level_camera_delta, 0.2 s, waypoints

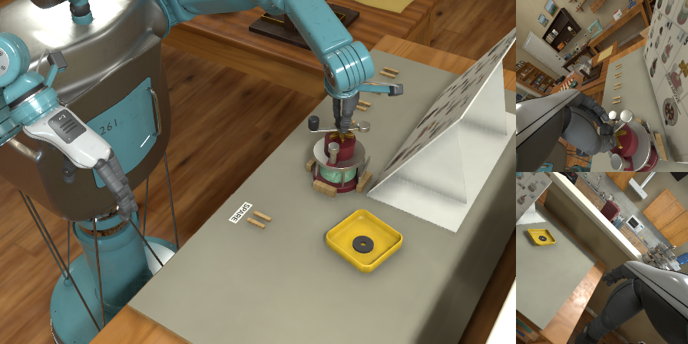R -247 629 640, 0 100 0, 83 0 -55, 96, tips 15 -12 123, 21 106 124, 4 106 125. L 143 781 982, 0 100 1, 2 1 -100, 28, tips 15 -25 124, 24 -68 125, 7 -68 125. Base. Camera 944, -2 68 73, 100 3 0

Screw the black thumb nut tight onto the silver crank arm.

R500500500t500500500 L500500500500500500492t500495500i500505500m500504501 B500500500
